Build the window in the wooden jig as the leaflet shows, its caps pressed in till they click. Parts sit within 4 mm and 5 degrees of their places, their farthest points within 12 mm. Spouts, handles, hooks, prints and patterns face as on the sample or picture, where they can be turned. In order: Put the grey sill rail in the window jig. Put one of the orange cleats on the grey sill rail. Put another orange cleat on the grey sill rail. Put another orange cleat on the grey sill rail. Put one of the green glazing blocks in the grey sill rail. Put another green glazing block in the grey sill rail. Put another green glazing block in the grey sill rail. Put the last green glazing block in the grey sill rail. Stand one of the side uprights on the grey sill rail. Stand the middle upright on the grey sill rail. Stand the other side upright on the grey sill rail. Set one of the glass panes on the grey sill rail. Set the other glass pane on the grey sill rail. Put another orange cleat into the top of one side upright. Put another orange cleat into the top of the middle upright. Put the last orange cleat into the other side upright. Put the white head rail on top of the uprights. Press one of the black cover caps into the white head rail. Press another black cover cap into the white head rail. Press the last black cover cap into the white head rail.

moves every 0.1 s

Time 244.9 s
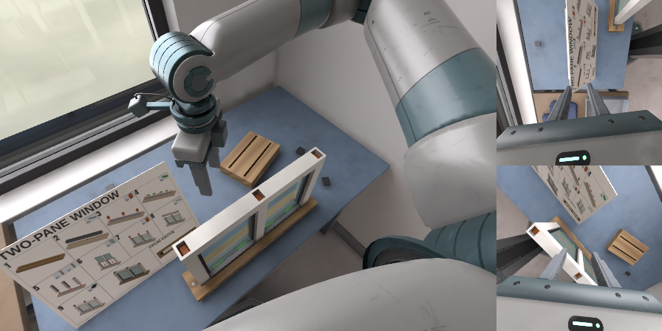C553 R482613330500600500518500598061e556534369 L381603297500600500571500430039e337550226 E477554

R536536558500497500500
R538538561501497500500
R541539562501496500500e556524493
R542538561501496500500e553522491
R544538561501495500500e550519489 Le501502503
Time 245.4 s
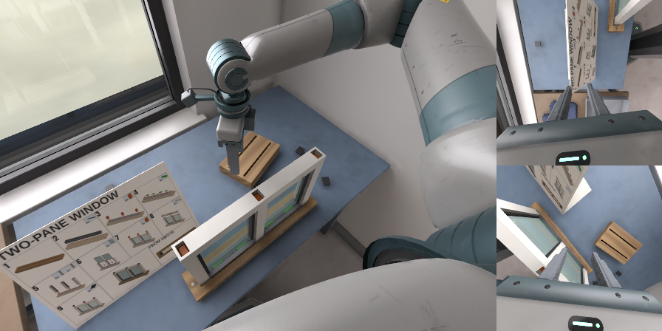C553 R496628353501600500513500599061e578544367 L381602297500600500571500430039e336550226 E477554

R546538559501495500500e545519488
R548539558501495500500e543519487
R551539556501495500500e540519486
R553539553501495500500e536517486
R556538550501495500500e535516485
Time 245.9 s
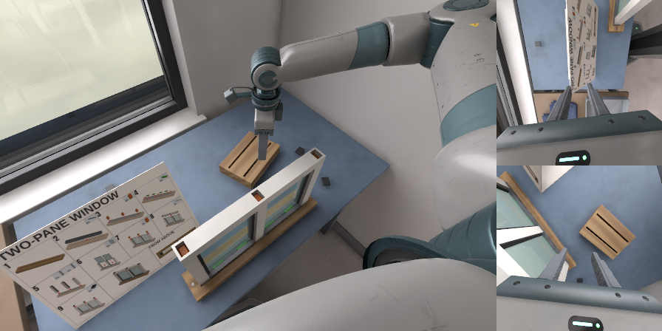C553 R514644376500600500506500600061e595552362 L381603297500600500571500430039e336551226 E477554

R559539546501495500500e532515485
R563539540501495500500e531516484
R566538534501495500500e533513482
R570539524501495500500e534513480 L501499499
R572539514501495500500
